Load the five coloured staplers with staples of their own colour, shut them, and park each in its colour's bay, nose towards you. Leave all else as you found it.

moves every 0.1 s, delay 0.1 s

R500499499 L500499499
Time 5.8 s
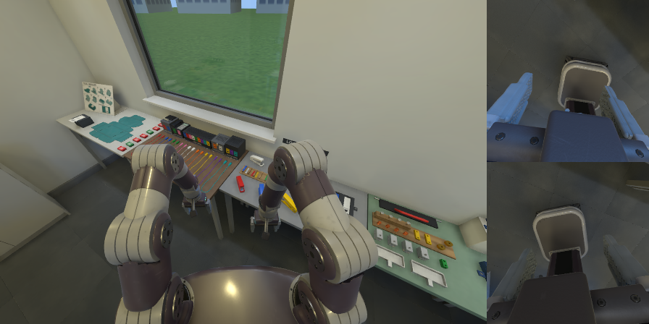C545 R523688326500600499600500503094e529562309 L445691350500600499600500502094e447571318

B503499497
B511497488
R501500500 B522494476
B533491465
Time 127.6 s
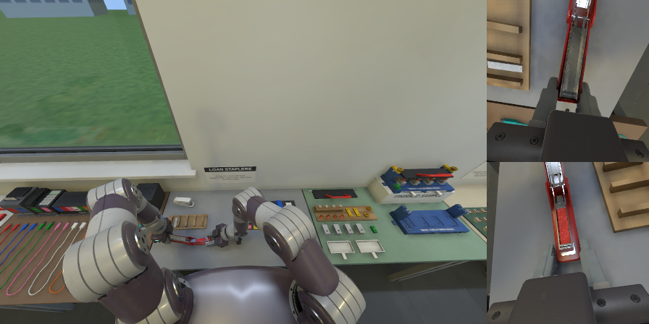C545 R454723325426567498497500600033e505615316 L409708324500600500504500400028e423585302

L538474501
L543481501
L546489501
L547498502e527497501
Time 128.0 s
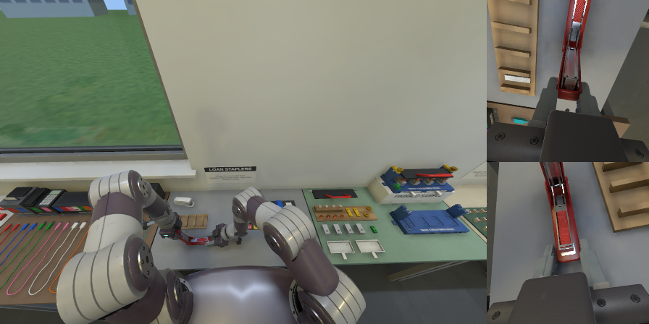C545 R454723325426568498498500600033e505615316 L424697325499600500503500400028e434575300

L545507501
L541514501
L534520501
L527523501
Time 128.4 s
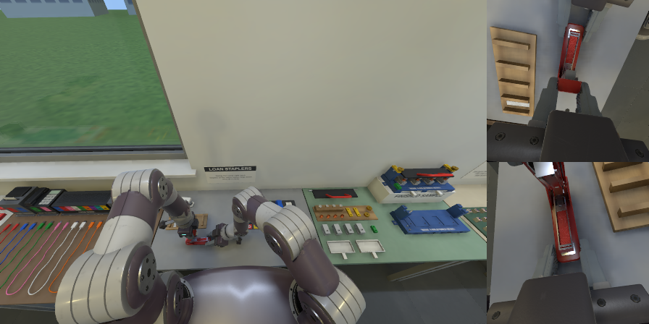C545 R454722325426568498498500600033e505614316 L441699325499600500503500400028e445576301

L520522500
L514520500500500499490
L510517500500500499490
L508514499500500499490
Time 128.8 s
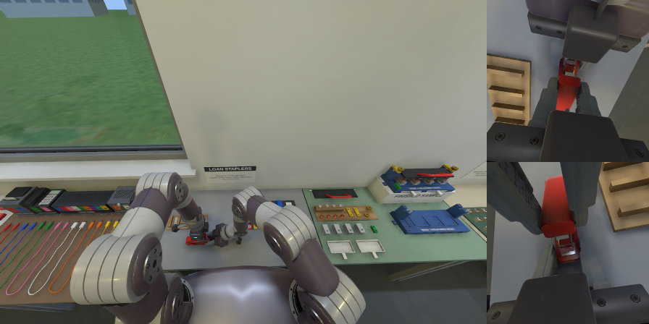C545 R454722325427568498498500600033e505614316 L449708326499600500503500400028e451583306

L506511500
L504507500
hold
hold
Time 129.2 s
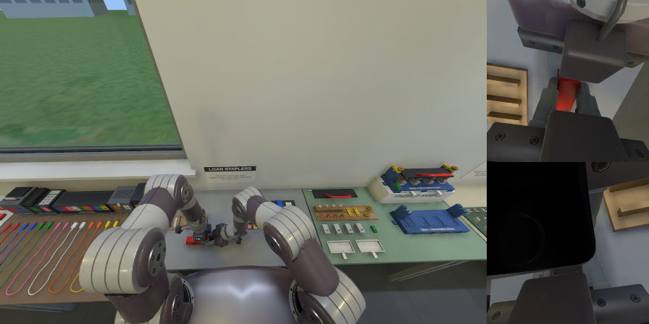C545 R454722325427568498498500600033e504614316 L451712326498600500503500400028e452587308

hold
hold
hold
R501499500500500500500
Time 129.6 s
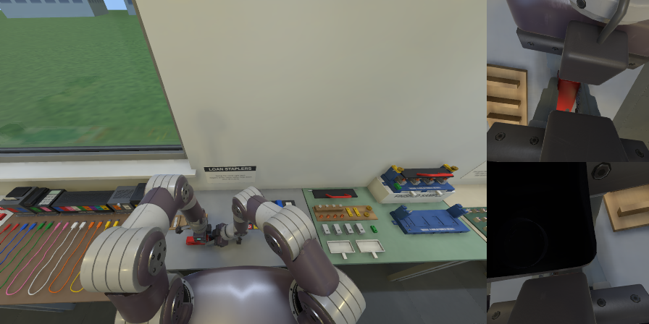C545 R454722325427568498498500600033e504614316 L451713326498600500503500400027e452587309

Re500500499 Le498501506
hold
hold
hold
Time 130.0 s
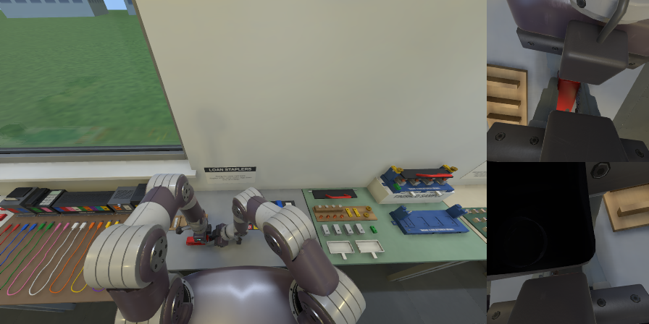C545 R454723325427568498497501600033e505615316 L451714326499600500503500400027e452588310

hold
hold
hold
R501499499500500500513 L502500499500500499516
L502499499
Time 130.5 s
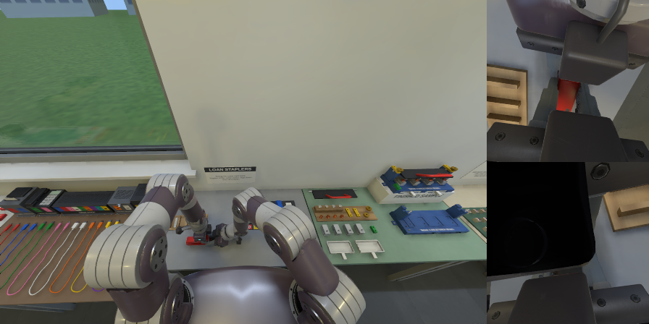C545 R454723325427568498497501600033e505615316 L451714326499600500503500400027e452588310

L502498499
R500498499 L500495499501500499500
R496491498501500497500 L491483500
R492483497501500494500 L481472505500501500508
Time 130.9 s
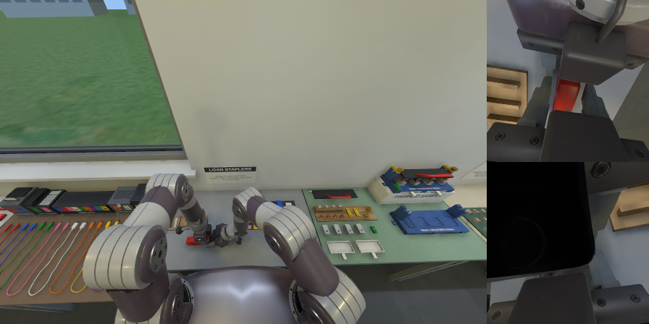C545 R454723325427568498497501600046e505615316 L452713325500600500503500400043e452587309

R490479497501500494500 L471473524500505503500
R491481498500500495500 L464482544500510506500
R495489500500500497500 L463491558500513509500
R498496501500500499460 L464496564501514511500
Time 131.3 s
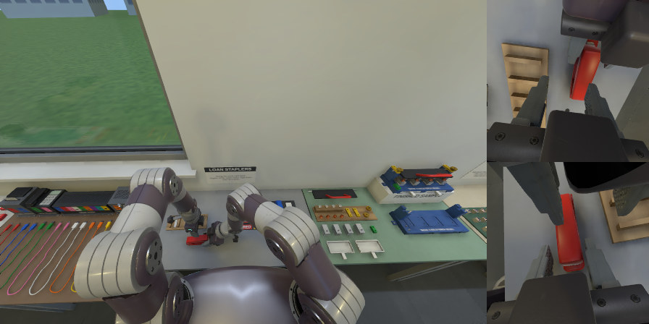C545 R451716325433574498497500600046e501605313 L441704336497600501496500400051e446581309

R501500499500500500460 L465498565502515511500
R501499499500500500472 L465498564502515511500
L467498559503513510500
L471498553503511508500
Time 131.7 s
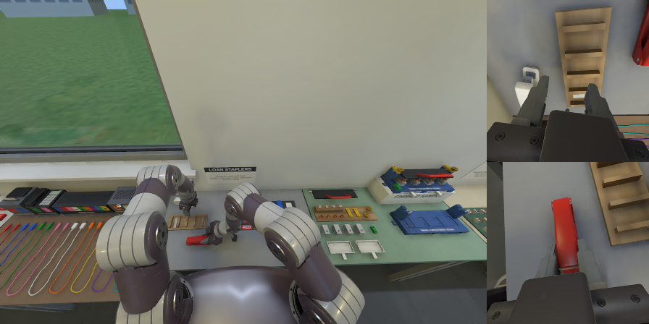C545 R450715324433575499498500600028e501604312 L426703362484599503475499403051e442590318

L478498542503508506500
R501496499 L485498529502505504500
R501484498 L492498515
R503470499500502501500
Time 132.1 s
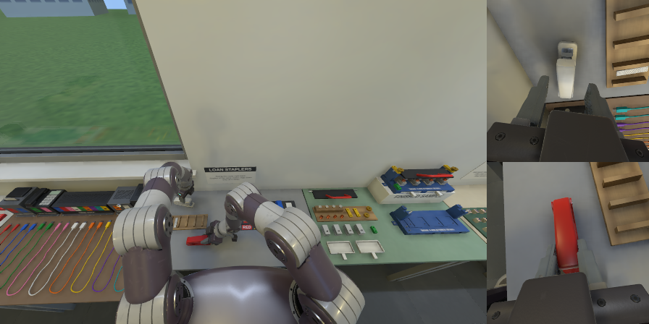C545 R451715324434575498498500600028e501604312 L417703379477597508464499407051e439599325

R513464502500512500500
R526467505500524500500
R540479507499535500500
R549491509499541499500
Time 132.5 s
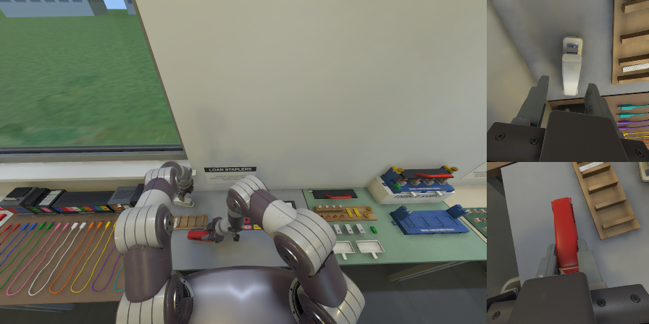C545 R456702326435575510515500599028e504591307 L416703381476597509464500407051e439599325

R553498509498545498500
R552500509498546498500
R553499508499546499500
R554499507499546499500
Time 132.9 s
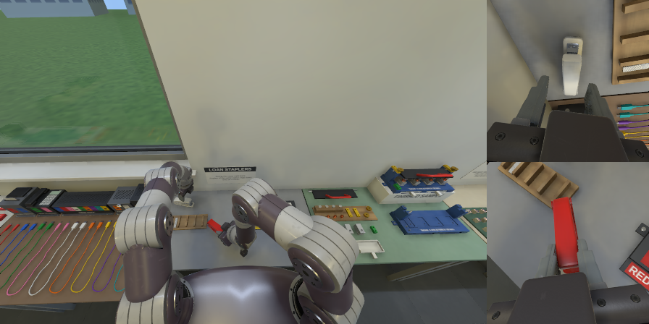C545 R476700330454577544570500572028e506586300 L416703381476597509464500407051e439600325

R554499505499543500500
R551498504499538500500
R542498503499528500500
R530499502499519500500
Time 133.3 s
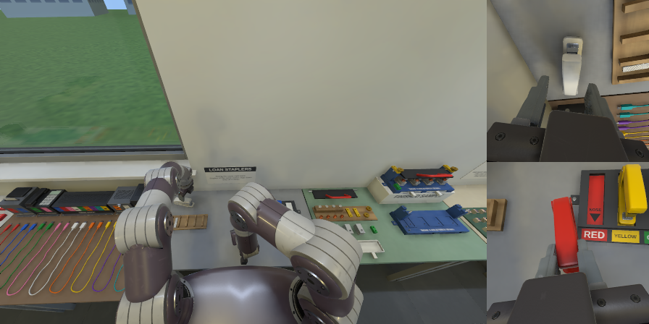C545 R497699333488578561598500520028e505584297 L416703381476597509464500407051e439600325

R516499501500510500500
hold
R501499499
hold
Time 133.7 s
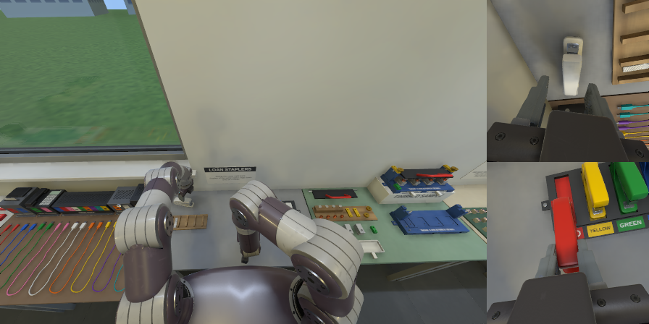C545 R505699333499579562600500502028e505584297 L416703381476597509464500407051e439600325

R501499501 L502500499501499500500
R501502511 L507510496500491500500
R501506523 L511521494500484500500
R502510534 L507527496500488500500
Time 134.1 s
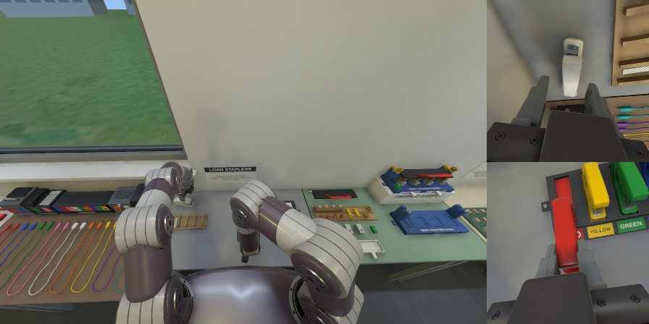C545 R505700336499579562600500502028e506585299 L417704381476597508468500405051e440601326

R502511540500499500500 L500526499500495500500
R501511538500499499500 L498516499
R501510533 L499505499501500500460
R501511522 L500498498501500500460
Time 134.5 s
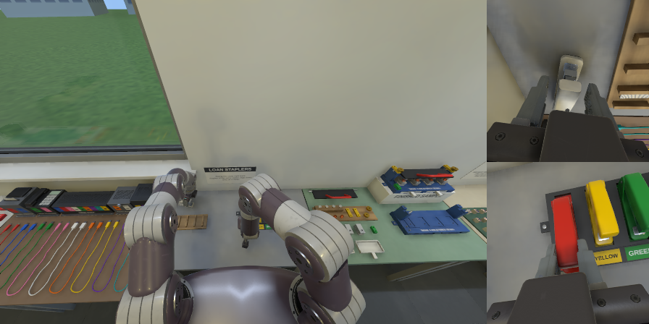C545 R505705350499579561600499503028e511590308 L418715379475597505479499402051e440610327

R501511514 L501498498500500501460
R500510507 L501498499500500501490
R501508503 L501498500500500500490
R501504501 L501498500500500500490
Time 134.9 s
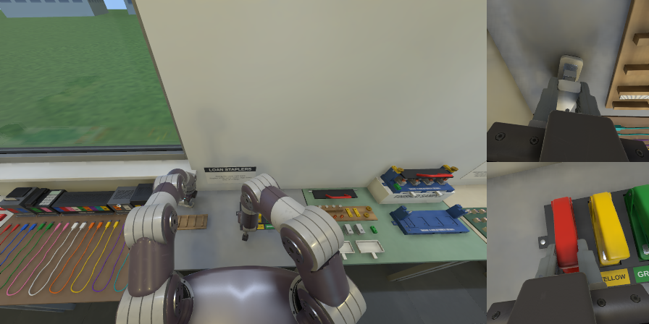C545 R505710358499579561600499503028e512595313 L418715379474597505479500402027e440610327

R501501502501500500500
R501502500504500500500
R501503498507500500500 L500497499
R501502498506500500500 L500491499
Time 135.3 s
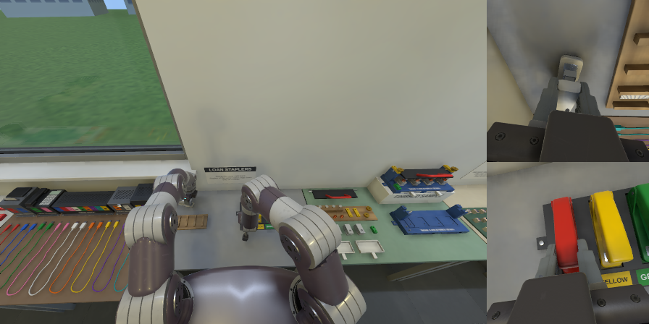C545 R505712359498578562600499504028e512598313 L418715380475597505479500402027e440610328

L501484499
L502478499
L502476499
L501483499
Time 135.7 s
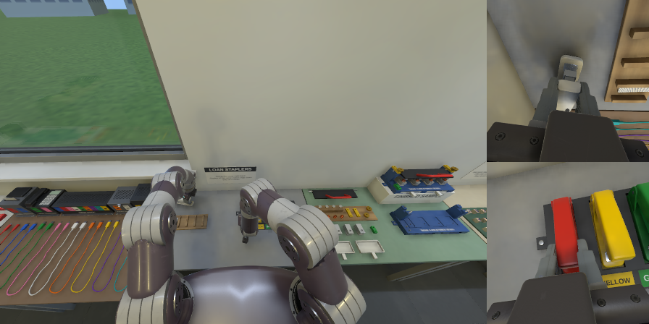C545 R505713358498575566600499504028e511600313 L418710380475597505479500402027e441605327

hold
hold
hold
R501500500 L502483497
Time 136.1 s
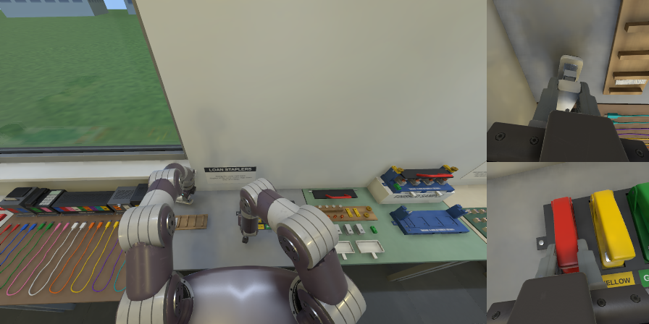C545 R505713358498575566600499504028e511600313 L418706380475597505479500402027e441602326

R501502499501500500513 L506470491500500499500
R501502499 L516471473500497497500
L526483454499495495500
L532492443498493493500
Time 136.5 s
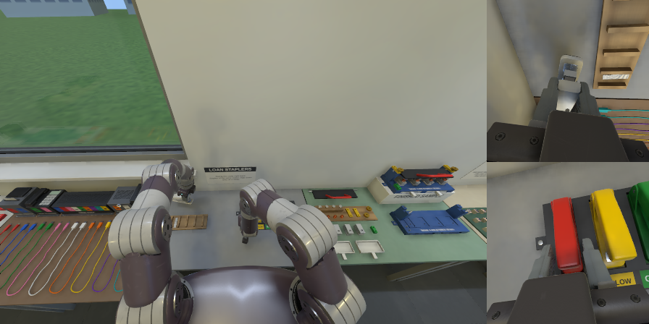C545 R505714358498575566600499503041e511601313 L422697372477597505482501402027e441593322

R501497497 L534497440498492492500e509475474
R500489489 L534499440498492491500
R497481479500498500515 L534499440498492491500
R485484474501488500500 L534500440499492491500
